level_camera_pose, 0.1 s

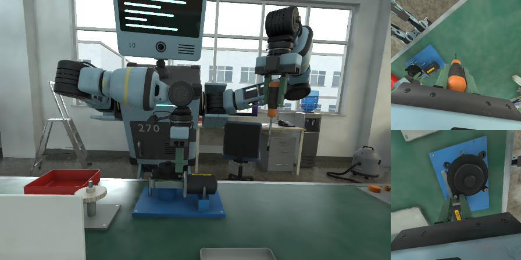R -40 193 555, 0 100 -1, -3 1 100, 19. L 226 -10 577, -1 100 1, 72 1 -69, 29. Base. Camera 318, 1 15 99, 100 -4 0
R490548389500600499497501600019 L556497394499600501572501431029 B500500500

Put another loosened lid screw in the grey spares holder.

R490550389500600499497501600016 L556497394499600501572501431000
